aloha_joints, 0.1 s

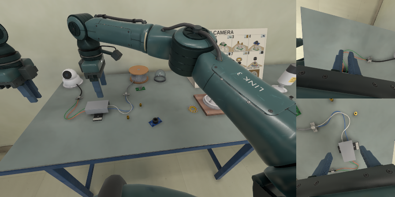R joints 104 -7 -95 49 105 -95 152, 531 62 128, -1 0 -100, -99 11 1, 74. L joints 118 43 -117 79 111 -88 114, 530 291 129, -1 1 -100, 99 -11 -1, 14. Torso joints 262. Base. Head -14 40. Camera 112 -21 399, 74 -19 -64, -24 -97 0
[2.064, 0.750, -2.038, 1.380, 1.939, -1.541, 1.997, 0.13, 1.813, -0.117, -1.652, 0.850, 1.828, -1.651, 2.653, 0.67, 0.262, 0.000, 0.000, 0.000, -0.244, 0.698]

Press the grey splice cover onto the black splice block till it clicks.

done
